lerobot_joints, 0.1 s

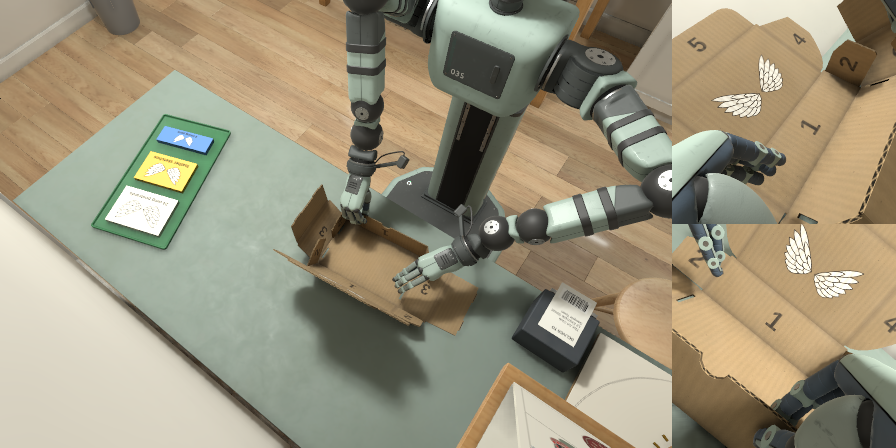R joints 135 -4 18 122 4 28 13, 480 -55 900, 3 25 -97, 100 6 4, 0, tips 14 32 104, 17 41 104, 7 42 104, -11 42 102. L joints 102 51 53 114 5 21 -69, 533 115 898, 22 -31 -93, -84 42 -34, 81, tips 12 12 103, 18 -87 105, 3 -89 105, -10 -90 102. Torso joints 719. Base. Camera 952 234 1878, -38 -30 -88, -58 82 -3
{"right_j1.pos": 134.7, "right_j2.pos": -3.8, "right_j3.pos": 17.7, "right_j4.pos": 122.0, "right_j5.pos": 4.3, "right_j6.pos": 28.0, "right_j7.pos": 13.1, "right_grip.pos": 0, "right_thumb_x.pos": 13.8, "right_thumb_y.pos": 32.3, "right_thumb_z.pos": 103.7, "right_index_x.pos": 17.4, "right_index_y.pos": 41.1, "right_index_z.pos": 104.1, "right_middle_x.pos": 6.7, "right_middle_y.pos": 41.7, "right_middle_z.pos": 104.1, "right_ring_x.pos": -10.6, "right_ring_y.pos": 42.2, "right_ring_z.pos": 101.5, "left_j1.pos": 101.7, "left_j2.pos": 51.1, "left_j3.pos": 52.7, "left_j4.pos": 113.6, "left_j5.pos": 4.7, "left_j6.pos": 21.4, "left_j7.pos": -69.3, "left_grip.pos": 100, "left_thumb_x.pos": 12.0, "left_thumb_y.pos": 11.9, "left_thumb_z.pos": 102.7, "left_index_x.pos": 17.6, "left_index_y.pos": -87.3, "left_index_z.pos": 104.9, "left_middle_x.pos": 3.4, "left_middle_y.pos": -89.1, "left_middle_z.pos": 105.5, "left_ring_x.pos": -10.3, "left_ring_y.pos": -90.0, "left_ring_z.pos": 102.3, "t1.pos": 719.5, "forward.pos": 0.0, "left.pos": 0.0, "turn_left.pos": 0.0}

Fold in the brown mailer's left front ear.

{"right_j1.pos": 132.9, "right_j2.pos": -4.5, "right_j3.pos": 17.7, "right_j4.pos": 121.5, "right_j5.pos": 4.6, "right_j6.pos": 28.6, "right_j7.pos": 13.5, "right_grip.pos": 0, "right_thumb_x.pos": 18.6, "right_thumb_y.pos": 66.2, "right_thumb_z.pos": 82.5, "right_index_x.pos": 16.3, "right_index_y.pos": 23.3, "right_index_z.pos": 93.7, "right_middle_x.pos": 4.1, "right_middle_y.pos": 32.5, "right_middle_z.pos": 98.6, "right_ring_x.pos": -9.9, "right_ring_y.pos": 38.4, "right_ring_z.pos": 99.9, "left_j1.pos": 99.2, "left_j2.pos": 44.7, "left_j3.pos": 55.7, "left_j4.pos": 111.6, "left_j5.pos": 6.2, "left_j6.pos": 25.4, "left_j7.pos": -66.0, "left_grip.pos": 100, "left_thumb_x.pos": 12.6, "left_thumb_y.pos": 10.3, "left_thumb_z.pos": 103.5, "left_index_x.pos": 17.7, "left_index_y.pos": -89.1, "left_index_z.pos": 104.4, "left_middle_x.pos": 3.5, "left_middle_y.pos": -89.3, "left_middle_z.pos": 105.4, "left_ring_x.pos": -10.3, "left_ring_y.pos": -90.6, "left_ring_z.pos": 102.0, "t1.pos": 718.1, "forward.pos": 0.0, "left.pos": 0.0, "turn_left.pos": 0.0}
